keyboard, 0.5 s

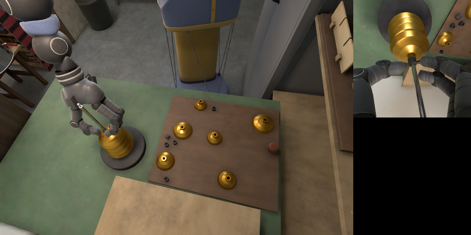R -274 516 235, 15 89 -43, 99 -17 -1, 25, tips 0 -25 159, 15 23 160, -15 23 160. Base. Camera 1624, -9 88 47, 99 10 0

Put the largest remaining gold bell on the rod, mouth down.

> d17 r9 w54 x1
